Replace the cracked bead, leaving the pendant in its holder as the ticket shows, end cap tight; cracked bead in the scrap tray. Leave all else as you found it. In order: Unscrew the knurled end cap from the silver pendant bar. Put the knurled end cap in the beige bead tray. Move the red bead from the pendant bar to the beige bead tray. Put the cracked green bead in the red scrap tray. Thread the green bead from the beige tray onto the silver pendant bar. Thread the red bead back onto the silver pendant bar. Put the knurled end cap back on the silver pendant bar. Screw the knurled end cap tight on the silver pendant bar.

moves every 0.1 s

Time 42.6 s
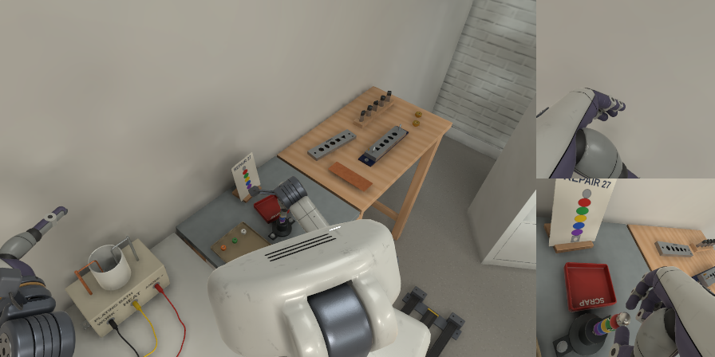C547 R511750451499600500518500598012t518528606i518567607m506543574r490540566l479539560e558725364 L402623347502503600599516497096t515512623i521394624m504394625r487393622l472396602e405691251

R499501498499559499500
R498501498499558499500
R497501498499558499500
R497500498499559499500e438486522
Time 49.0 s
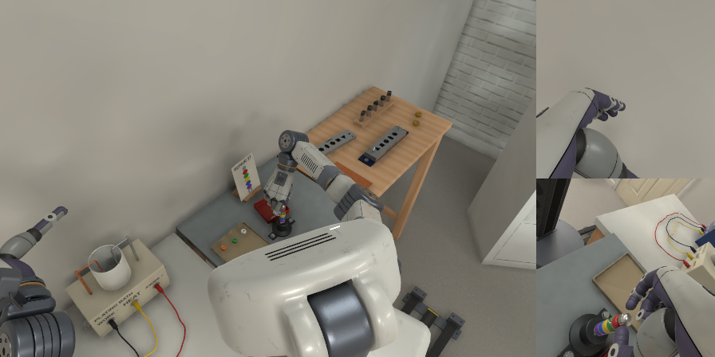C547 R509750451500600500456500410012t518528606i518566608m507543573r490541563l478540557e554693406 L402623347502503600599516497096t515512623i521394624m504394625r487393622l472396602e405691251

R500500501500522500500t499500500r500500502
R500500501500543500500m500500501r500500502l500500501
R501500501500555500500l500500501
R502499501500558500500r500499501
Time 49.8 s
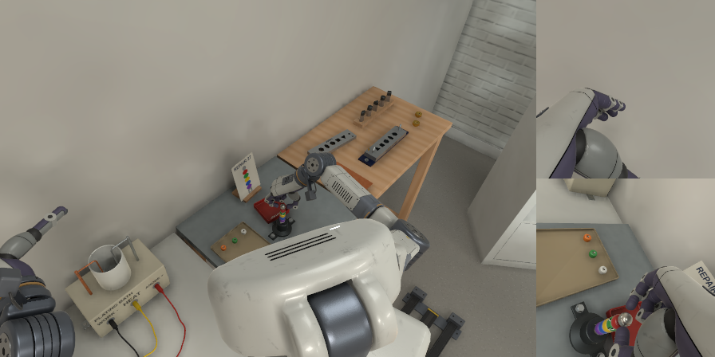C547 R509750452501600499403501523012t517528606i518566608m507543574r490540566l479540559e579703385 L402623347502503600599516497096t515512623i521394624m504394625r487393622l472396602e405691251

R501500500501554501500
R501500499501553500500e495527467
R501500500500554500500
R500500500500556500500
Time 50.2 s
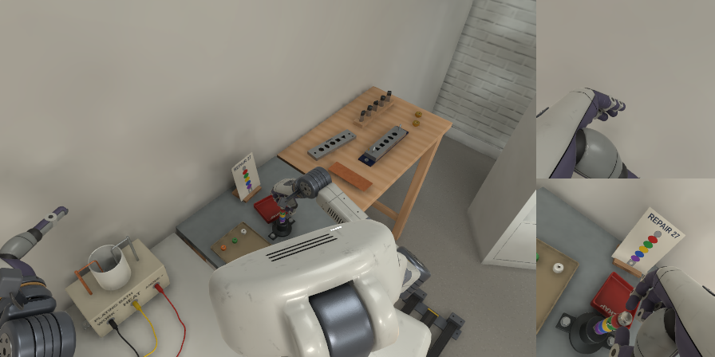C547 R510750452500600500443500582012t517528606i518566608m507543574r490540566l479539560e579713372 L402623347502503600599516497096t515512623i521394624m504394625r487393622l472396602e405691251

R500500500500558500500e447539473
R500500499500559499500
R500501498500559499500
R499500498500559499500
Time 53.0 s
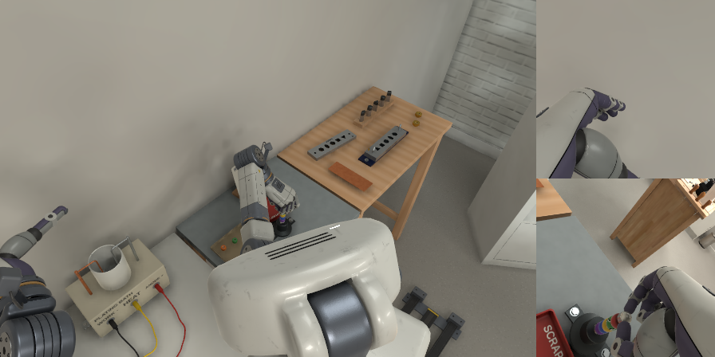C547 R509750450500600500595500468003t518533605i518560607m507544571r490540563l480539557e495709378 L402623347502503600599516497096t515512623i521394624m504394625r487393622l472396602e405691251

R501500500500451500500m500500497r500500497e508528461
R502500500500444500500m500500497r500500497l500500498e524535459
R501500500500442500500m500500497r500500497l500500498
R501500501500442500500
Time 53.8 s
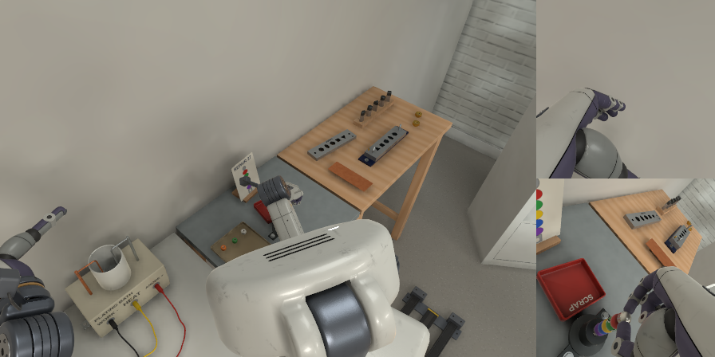C547 R510750451501600500536500593003t518533606i518559608m507544564r491541558l479540552e532730358 L401623347502503600599516497096t515512623i521394624m504394625r487393622l472396602e405691251

R500501500499442501500
R500500501499442501500
R499500501500443501500t500505498r500501499l500501499
R499501502500443501500
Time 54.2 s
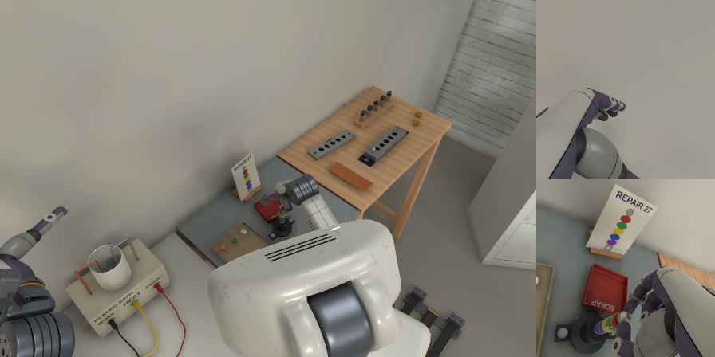C547 R509749451501600500459500591004t518533606i518559608m507545563r490542557l478541551e559726362 L401623347502503600599516497096t515512623i521394624m504394625r487393622l472396602e405691251

R500501502499444501500
R501501502499443501500e536467536
R501501502499443501500
R500501502499443501500e507470542
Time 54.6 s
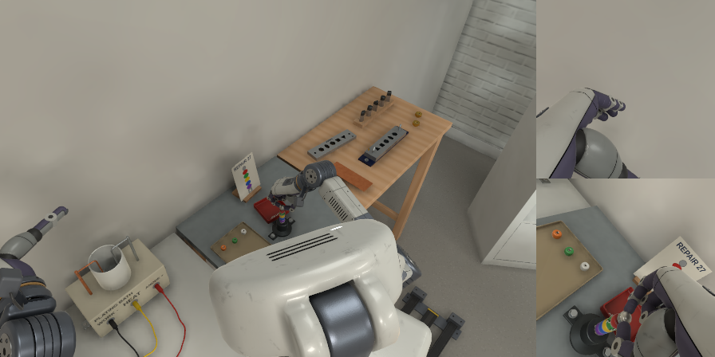C547 R509750451501600501407500536004t518533606i518559607m507545563r490542556l478542551e574714375 L402623347502503600599516497096t515512623i521394624m504394625r487393622l472396602e405691251

R499501502499444500500
R499501501499443500500
R500500501499442500500
R500500501499443500500
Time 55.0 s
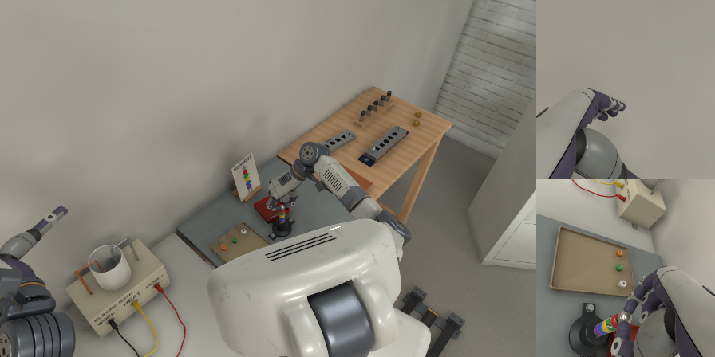C547 R509750451501600500408501460004t518533606i518559607m507545563r490542556l478542551e570703392 L402623347502503600599516497096t515512623i521394624m504394625r487393622l472396602e405691251

R500500500499443500500
R500500499500443500500
R501500500500455500500
R501500500500475500500
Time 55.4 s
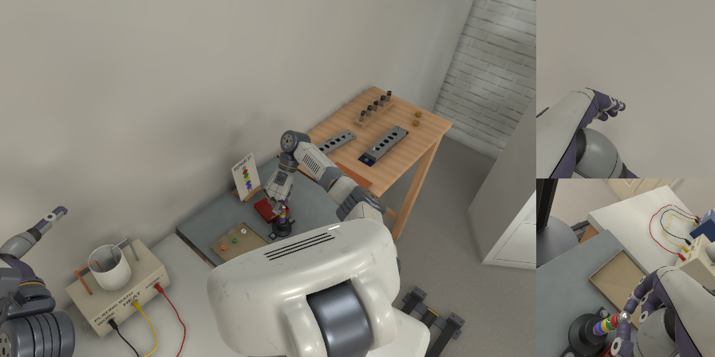C547 R509749451500600500453500412004t518533606i518559608m507545563r490542556l478542551e556694405 L401623347502503600599515497096t515512623i521394624m504394625r487393622l472396602e405691251

hold
hold
R500500500500500500500
hold
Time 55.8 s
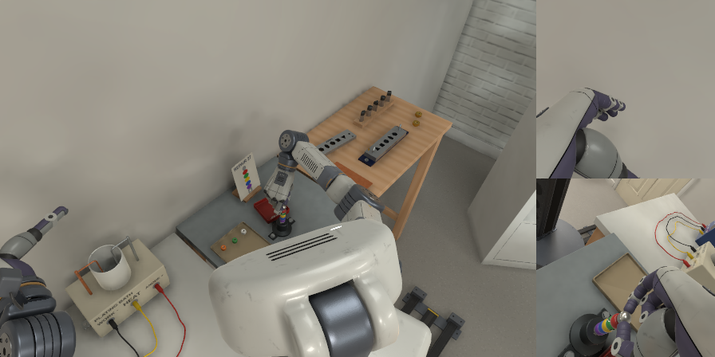C547 R509749451500600500456500410004t518533606i518559608m507545563r490542556l478542551e554694405 L402623347502503600599516497096t515512623i521394624m504394625r487393622l472396602e405691251

hold
hold
hold
hold
Rt500502499i501496498
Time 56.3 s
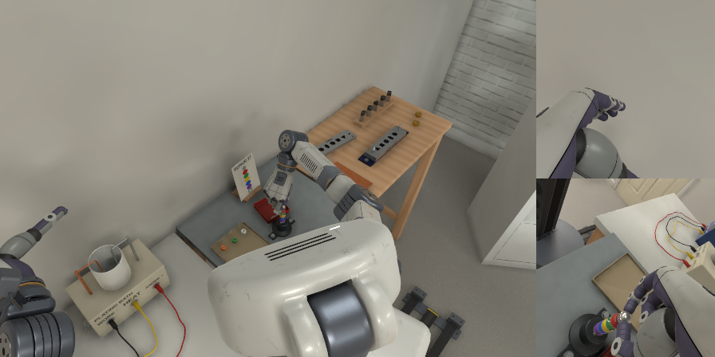C547 R509749451500600500456500410004t518533606i518559608m507545563r490542556l478542551e554694405 L402623347502503600599516497096t515512623i521394624m504394625r487393622l472396602e405691251

Rt501500500i500499500
Rt500498501i500502500
Rt500495501i500504500
Rt499494500i499506500m500499503r500499502l500499501
Ri499505500m500499506l501497503
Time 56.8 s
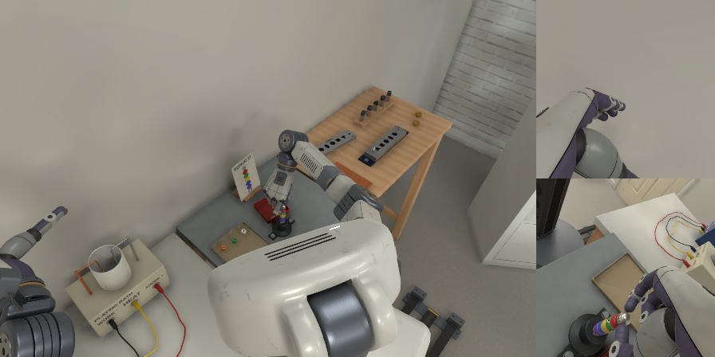C547 R509749451500600500456500410011t518529607i518564608m507544564r490542557l478541551e554694405 L402623347502503600599516497096t515512623i521394624m504394625r487393622l472396602e405691251

Rt499499500m500500506r500499506l501498505
Rm500500506r500499504
Rm500500505l500500502
Rm500500504r500500502l500500502e503496502
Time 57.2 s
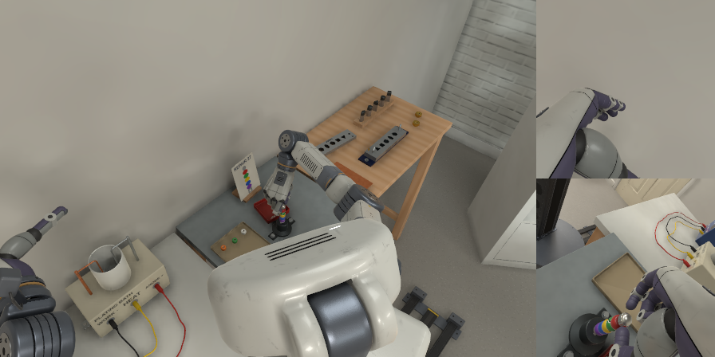C547 R509749451500600500456500410013t517527607i517567608m507544572r490540562l479539556e554694405 L402623347502503600599516497096t515512623i521394624m504394625r487393622l472396602e405691251

R500500501500512500500r500500502
R501500501500533500500i500499500r500500502l500500502
R501501501500550500500r500500502l500500502
R502500501500557500500r500500502
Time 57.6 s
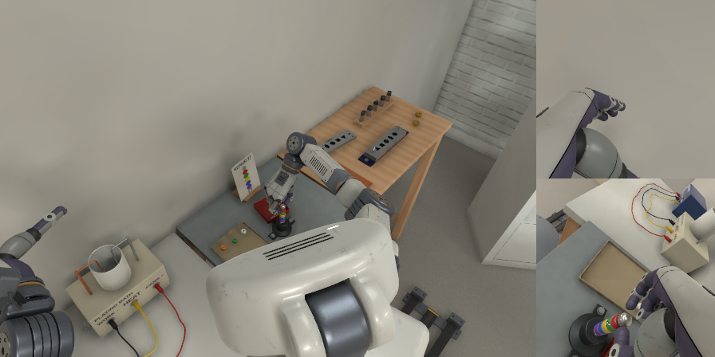C547 R509750451501600500427501432013t517528607i517566608m507544574r490540564l478539558e563695402 L401623347502503600599515497096t515512623i521394624m504394625r487393622l472396602e405691251

R502499501500559501500r500500502
R502499500501559501500l501500501
R501499501501558500500
R501500501501556500500
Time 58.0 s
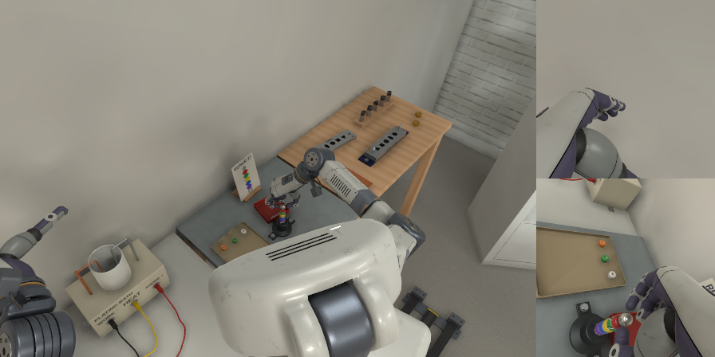C547 R509750452501600500400501505012t517528607i517566608m507544574r490540566l479539560e579702387 L402623347502503600599516497096t515512623i521394624m504394625r487393622l472396602e405691251

R501500500500554501500e511522463
R501500499500552501500
R501500499500554500500e486531467
R501500500501555499500
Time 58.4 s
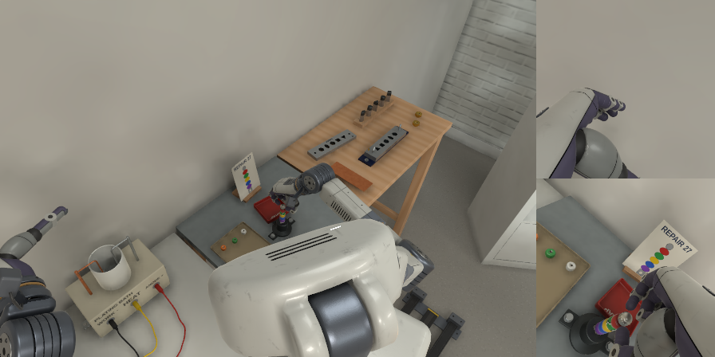C547 R510749452500600499428501570012t517528607i517566608m507544574r490540566l479539560e580711374 L402623347502503600599516497096t515512623i521394624m504394625r487393622l472396602e405691251

R500501500501558499500e456538472
R500501499500559500500e441538476
R499500499500558500500
R499500498500558499500
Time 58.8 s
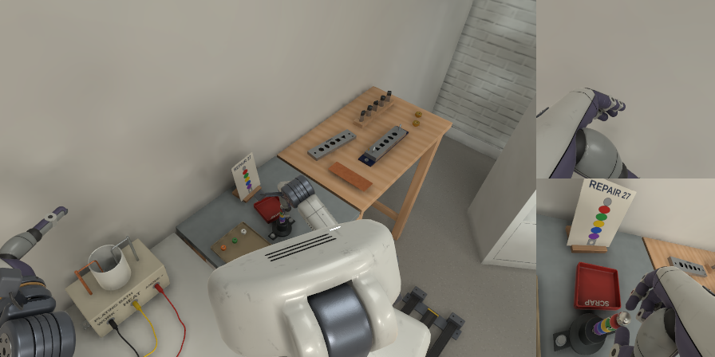C547 R511749451499600500498500600012t517528607i517566608m507544574r490540566l479539560e560725364 L402623347502503600599516497096t515512623i521394624m504394625r487393622l472396602e405691251

R499500498499559499500
R499501498499559499500
R498501498499558499500
R497501498499559499500e438488519
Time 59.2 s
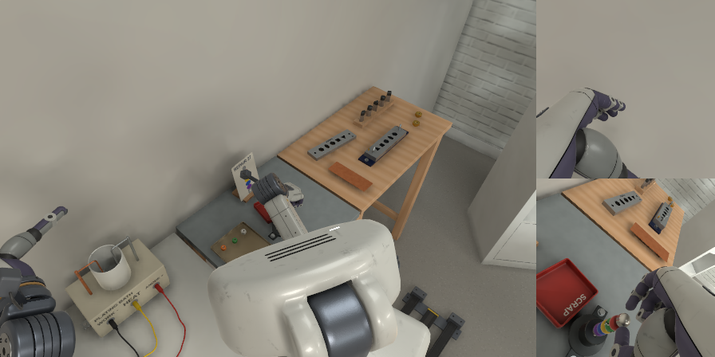C547 R511749451499600501570500571012t517528607i517566608m507544574r490540566l479539560e534728365 L402623347502503600599516497096t515512623i521394624m504394625r487393622l472396602e405691251

R497500498499559499500
R498500499499559499500e441476526
R498500499499558499500e430467523
R497499499499558500500e426456524
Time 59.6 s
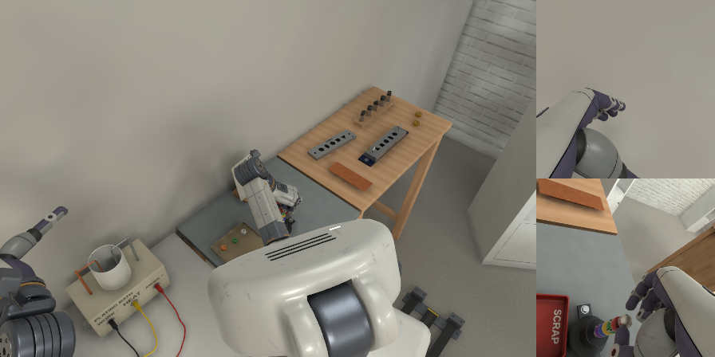C547 R511750451500600501600500500012t517528607i517566608m507544574r490540566l479539560e511720373 L402623347502503600599516497096t515512623i521394624m504394625r487393622l472396602e405691251

R494500498498546500500e441457522
R495500498498525500500e470474515
hold
hold
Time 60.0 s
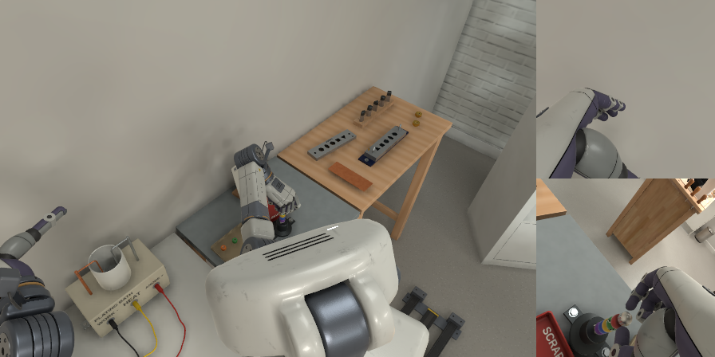C547 R509749450500600500591500459012t517528607i517566608m507544574r490540566l479539560e496708379 L401623347502503600599515497096t515512623i521394624m504394625r487393622l472396602e405691251

R500500500500500500500
hold
hold
hold
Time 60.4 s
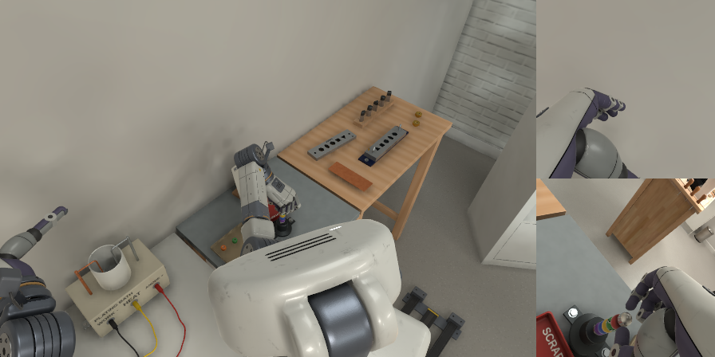C547 R509749450500600500591500459012t517528607i517566608m507544574r490540566l479539560e496708379 L402623347502503600599516497096t515512623i521394624m504394625r487393622l472396602e405691251

hold
Rt501505500i501495500
hold
Rt500504500i500495500
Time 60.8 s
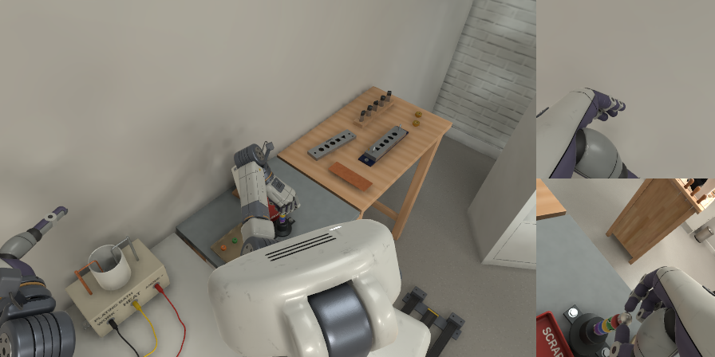C547 R509749450500600500591500459007t518531607i518562608m507544574r490540566l479539560e496708379 L402623347502503600599516497096t515512623i521394624m504394625r487393622l472396602e405691251

Rt500502500i501495500
Rt500498499i500499499
Rt500500498i500497498r500500499l500500499
Rt500504497i500496497m500500497r500500497l500500497
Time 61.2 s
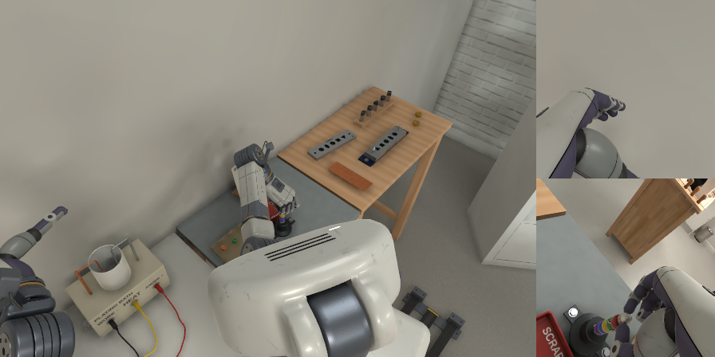C547 R509749450500600500591500459007t518531606i518560608m507544574r490540566l479539559e496708379 L402623347502503600599516497096t515512623i521394624m504394625r487393622l472396602e405691251

Rt500506497i501495497
R500500500500488500500m500500497r500500497l501500497e496504490
R501500500500468500500i501494498m500500497r500500497e498516473
R501500499500451500500t500502500i500496500m500500497r500500497l501501498
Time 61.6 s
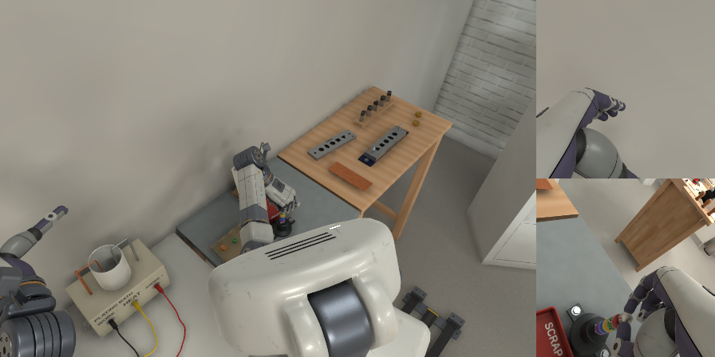C547 R510750451500600500597500476004t518533605i518559607m507544570r490540562l479539556e495711374 L402623347502503600599516497096t515512623i521394624m504394625r487393622l472396602e405691251

R502499499500444500500t500501500m500500497r500500497l500500498e525535459
R501500500500442500500t500502499i501495498m500500497l500500498
R501501501500442500500t500503498m500500497r500501497l500500498
R501501502501443500500t499504498i501494497m500500497l500501498e556529475
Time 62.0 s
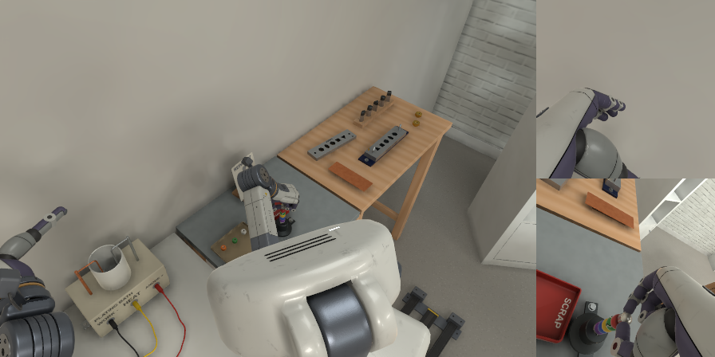C547 R510749451500600499587501550004t518533606i518559608m507544566r491540559l479540553e506723360 L402623347502503600599516497096t515512623i521394624m504394625r487393622l472396602e405691251

R501500502501443500500i501494497e586526491
R501500502500442500500t500505497i502493496m500501498r499501499l500501499e605516504
R501501501499442500500i501493496r499501499l500501499e595503507
R500501501499442501500
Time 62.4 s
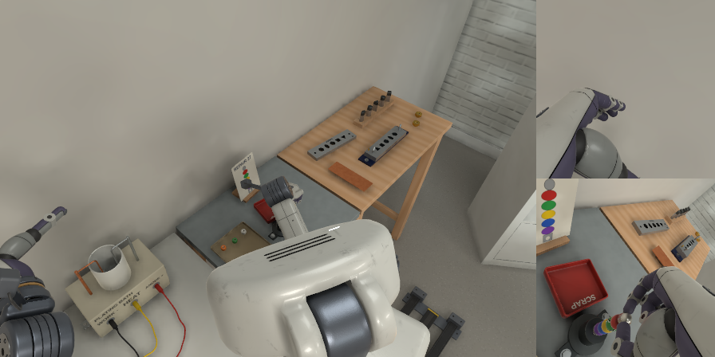C547 R510749451501600500526500596004t518533606i519559608m507545563r490541557l479541552e540730359 L402623347502503600599516497096t515512623i521394624m504394625r487393622l472396602e405691251

R499501501499443501500t500505498r500501499l500501499
R499501501499443501500
R499501502499443501500
R500501502499442502500
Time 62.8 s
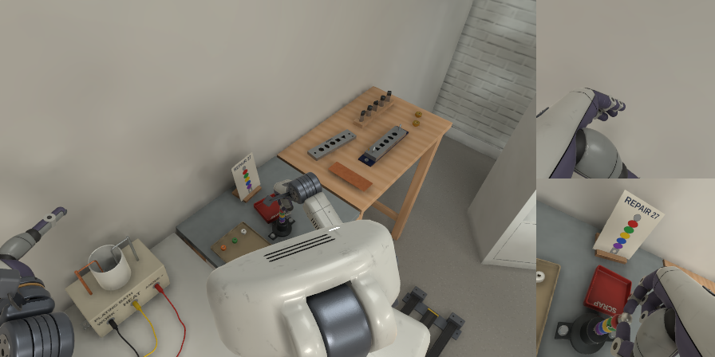C547 R509749451502600500451501587004t518533606i518559607m507545563r490542556l478542551e564723364 L401623347502503600599516497096t515512623i521394624m504394625r487393622l472396602e405691251

R501501502499443502500
R501501502499443501500e522469538
R499501501499443501500
R498501501499443501500
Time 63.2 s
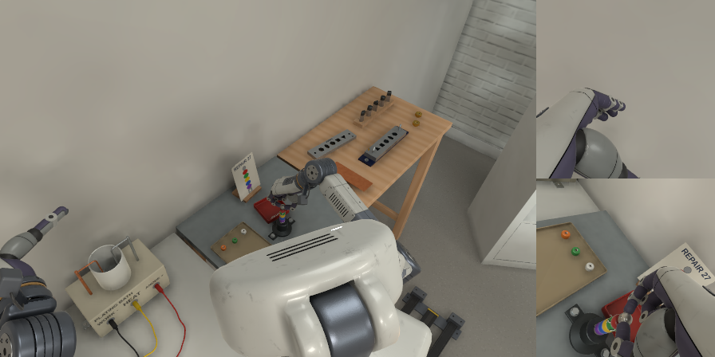C547 R509749451501600500404501527004t518533606i518559607m507545563r490542556l478542551e574711379 L402623347502503600599516497096t515512623i521394624m504394625r487393622l472396602e405691251

R499501501499443500500
R500501501499443500500
R500501500499443500500
R501501500499443500500
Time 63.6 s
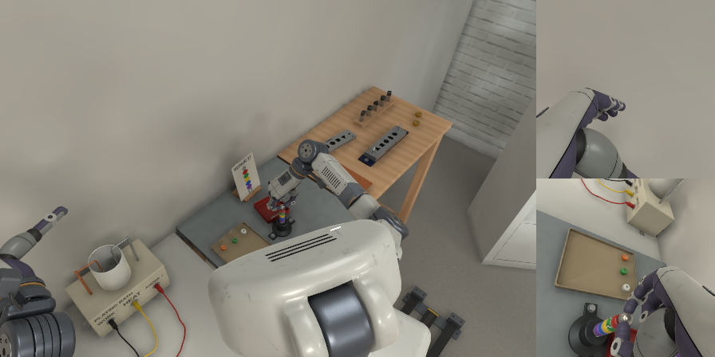C547 R508749451500600500412500452004t518533606i518559607m507545563r490542556l478542551e567700396 L402623347502503600599516497096t515512623i521394624m504394625r487393622l472396602e405691251

R501501500499443500500
R501500500499454500500
R501500501500474500500
hold
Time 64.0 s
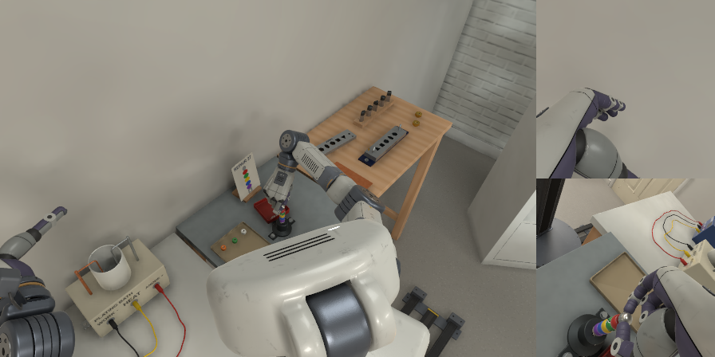C547 R508749451499600500455500411004t518533606i518559607m507545563r490542556l478542551e555694405 L401623347502503600599515497096t515512623i521394624m504394625r487393622l472396602e405691251

hold
hold
hold
hold
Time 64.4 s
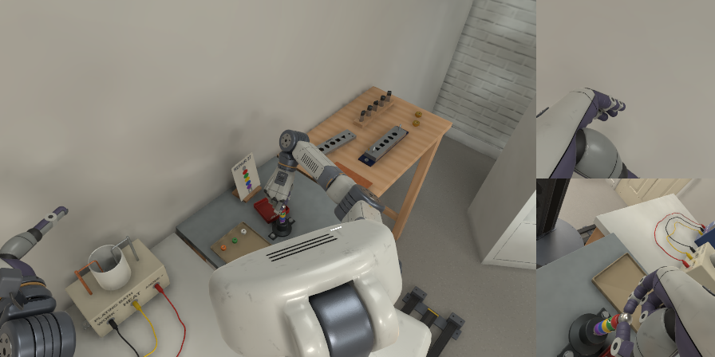C547 R509749451500600500456500410004t518533606i518559607m507545563r490542556l478542551e554694405 L402623347502503600599516497096t515512623i521394624m504394625r487393622l472396602e405691251

Rt500504498i501495498r500501500
Rt500501499i500498499r500501500
Rt500499500i500501500r500499500
Rt500496501i500503500r500499500
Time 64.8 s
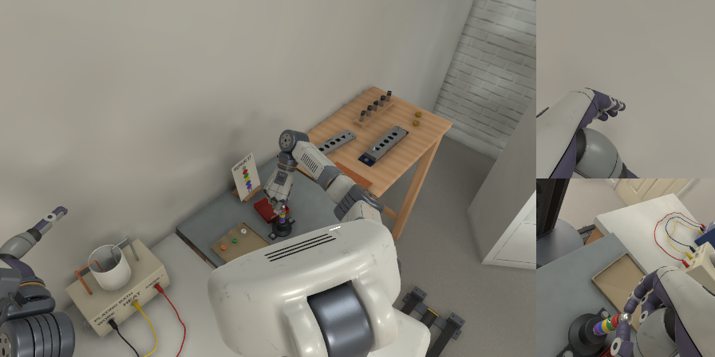C547 R509749451500600500456500410005t518533606i518560608m507545563r490543556l478542551e554694405 L402623347502503600599516497096t515512623i521394624m504394625r487393622l472396602e405691251

Rt500494501i500505500
Rt499494501i499506500m500499505r500499504l500498504
Rt499498499i499504500m500499506l500499503
Rm500500506r500499507l501498506
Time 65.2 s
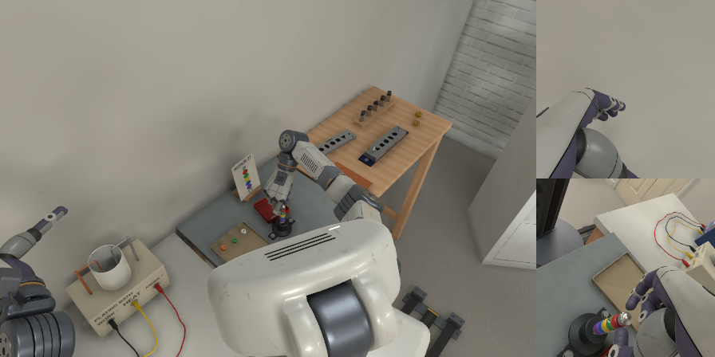C547 R509749451500600500456500410014t517526607i517566608m507544567r490541559l478540553e554694405 L401623347502503600599516497096t515512623i521394624m504394625r487393622l472396602e405691251

Rm499500506l500500503
Rt500501500m499500505r500500504l500500503e501497502
R500500500500504500500l500500502
R500500501500522499500r500500502
